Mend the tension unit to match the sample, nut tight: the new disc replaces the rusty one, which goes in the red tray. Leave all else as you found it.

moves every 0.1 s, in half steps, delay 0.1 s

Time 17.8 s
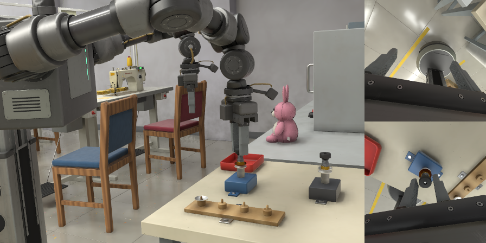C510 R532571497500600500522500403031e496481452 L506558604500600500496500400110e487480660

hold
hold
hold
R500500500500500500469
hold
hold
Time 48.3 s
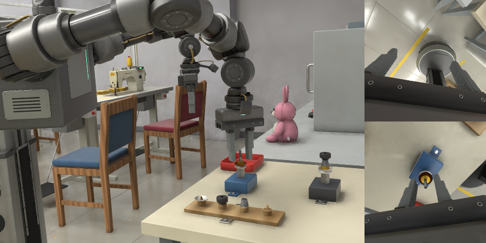C510 R533576497500600500404500472034e496480453 L506558604500600500496500400110e487480660

R498502500
R500500498
hold
R500500500500500500480
hold
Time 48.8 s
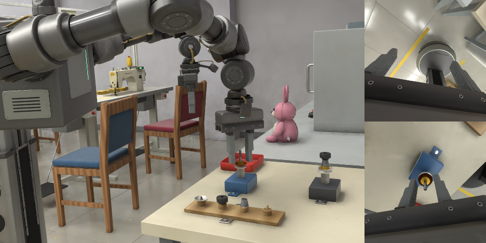C510 R532576497500600500404500472034e497482453 L506558604500600500496500400110e487480660

hold
hold
R500498498
R500490498
R500478500
R500462500
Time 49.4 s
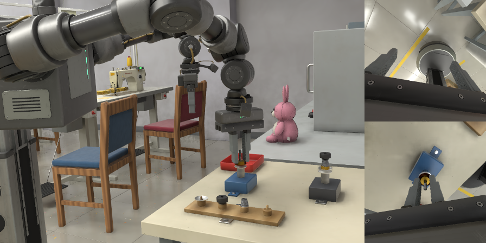C510 R532576497500600500404500472019e496481453 L506558604500600500496500400110e487480660

R498452500
R500446500
R500450498
R504460481
R505476461
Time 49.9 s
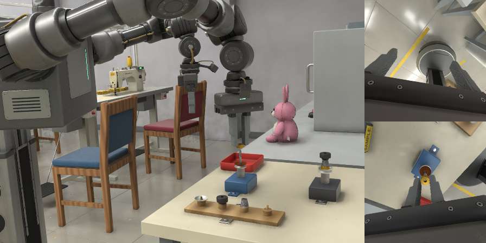C510 R532564497500600500404500472019e494474453 L506558604500600500496500400110e487480660

R508492433
R512504412
R515514402
R515522402
R513528404e482512454
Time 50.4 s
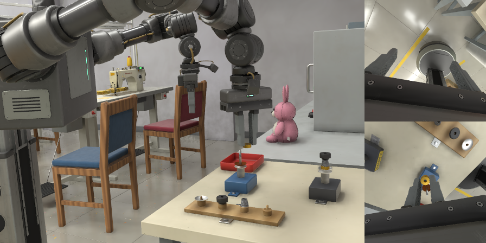C510 R535562479500600500404500472019e490473441 L506558604500600500496500400110e487480660

R513534406
R514542410
R512552416
R508556433
R507556453
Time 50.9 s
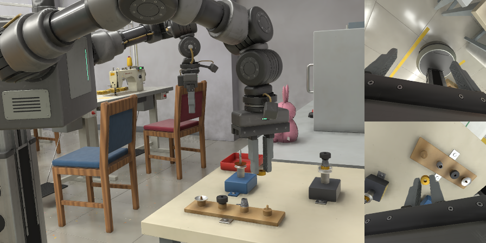C510 R538572455500600500404500472019e486479431 L506558604500600500496500400110e487480660

R505546473
R503534488
R500520496
hold
hold
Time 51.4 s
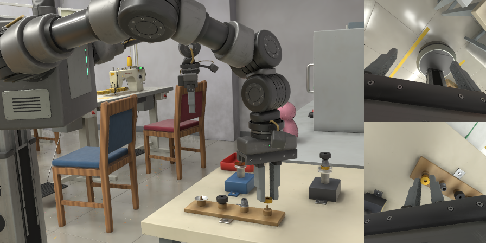C510 R539583448500600500404500472019e487486428 L506558604500600500496500400110e487480660

hold
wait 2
R500502502
R500504502
R500506500
R500506500
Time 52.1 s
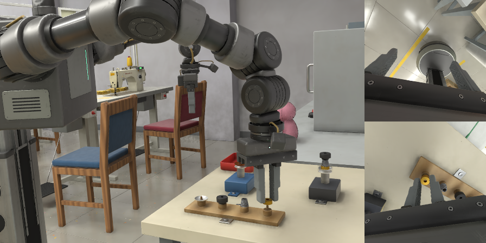C510 R539584448500600500404500472019e487486429 L506558604500600500496500400110e487480660

R498508500
R498508500
R500510500
R500508500
R500506500
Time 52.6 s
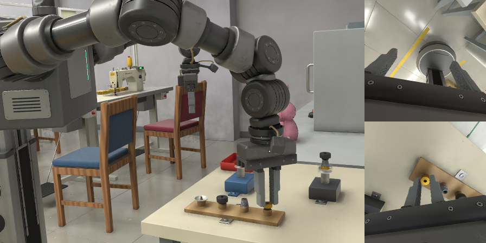C510 R539586448500600500404500472019e487488429 L506558604500600500496500400110e487480660

hold
hold
hold
R498498500500500500523
hold
R500500500
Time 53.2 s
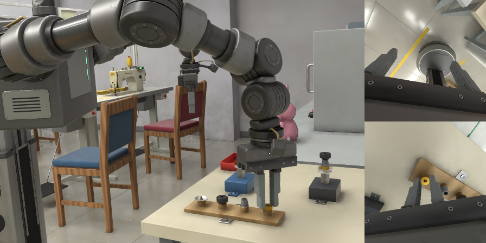C510 R539587448500600500404500472019e487488429 L506558604500600500496500400110e487480660

hold
R500500500
hold
R500492500
R500482500
R499464508
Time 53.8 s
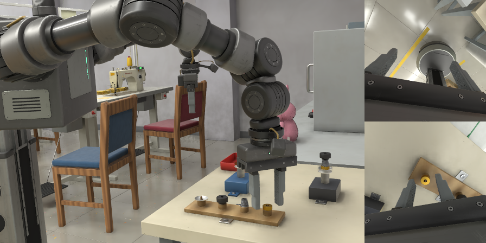C510 R539586448500600500404500472042e487488429 L506558604500600500496500400110e487480660

R495446523
R493436547
R488438572
R486448590
R487460598
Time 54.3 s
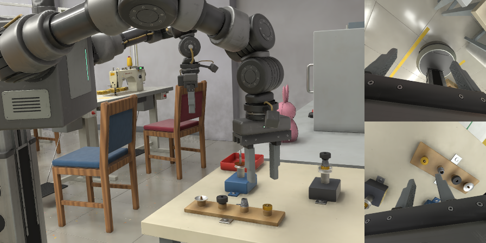C510 R538573457500600500404500472042e487479431 L506558604500600500496500400110e487480660

R486470600
R486478600
R485484598
R485492596
R488500582e518496554
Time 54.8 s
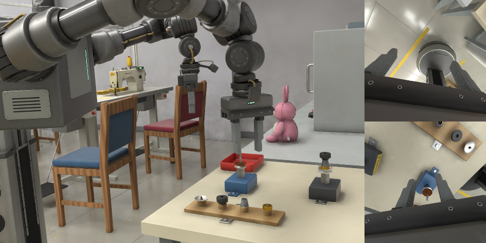C510 R534566483500600500404500472042e491475444 L506558604500600500496500400110e487480660

R491512561e515502545
R495528539
R498550516
R500556502
R500548498
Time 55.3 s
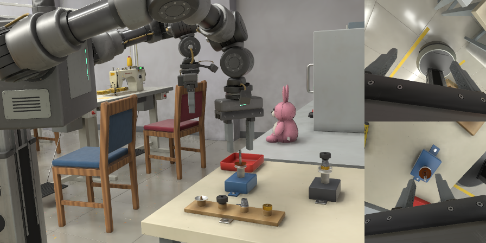C510 R532571497500600500404500472042e496478453 L506558604500600500496500400110e487480660

R500530498
hold
R500502500
hold
hold
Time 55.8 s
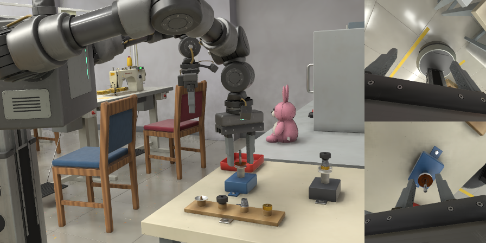C510 R532578497500600500404500472042e497482453 L506558604500600500496500400110e487480660

R500500500500500500485
hold
hold
hold
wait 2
R500494500
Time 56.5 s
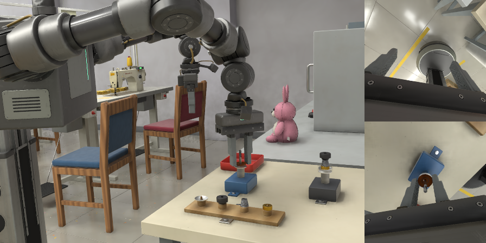C510 R532578497500600500404500472029e497482454 L506558604500600500496500400110e487480660

R500484500
R500468500
R500454500
R500446500
R500446500
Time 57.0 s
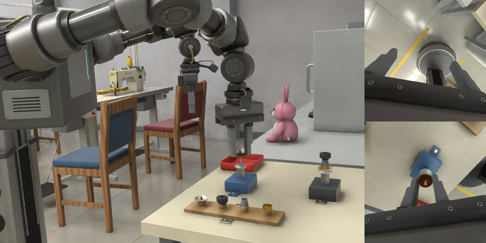C510 R533571497500600500404500472029e496479453 L506558604500600500496500400110e487480660

R499456510
R503468528
R507484556
R512496581
R513510597
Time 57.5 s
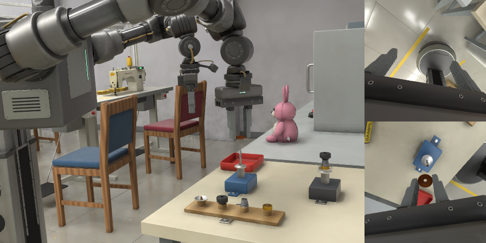C510 R534562505500600500404500472029e495473458 L506558604500600500496500400110e487480660

R514518603
R514526603
R514532599
R513540593
R512548587
